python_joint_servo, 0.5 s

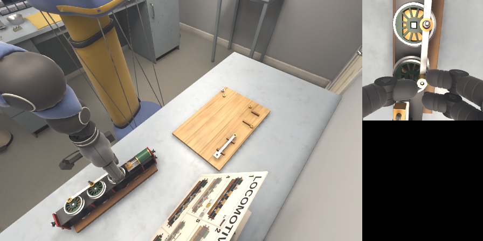R joints 87 88 -108 107 -69 -6 -46, 513 -685 98, 1 1 -100, -90 43 -1, 6, tips 0 -17 158, 15 13 160, -15 10 159. Torso joints 919. Camera 819 -808 633, -27 55 -79, 92 39 -3
arm.servo_j([1.512, 1.537, -1.878, 1.872, -1.208, -0.109, -0.806])
arm.gripper.move(0.006)
arm.move_thumb(0.000, -0.017, 0.158)
arm.move_index(0.015, 0.013, 0.160)
arm.move_middle(-0.015, 0.010, 0.159)
torso.move(0.919)

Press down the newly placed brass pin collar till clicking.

arm.servo_j([1.515, 1.540, -1.873, 1.876, -1.215, -0.108, -0.805])
arm.gripper.move(0.000)
arm.move_thumb(0.000, -0.014, 0.157)
arm.move_index(0.015, 0.009, 0.158)
arm.move_middle(-0.015, 0.009, 0.158)
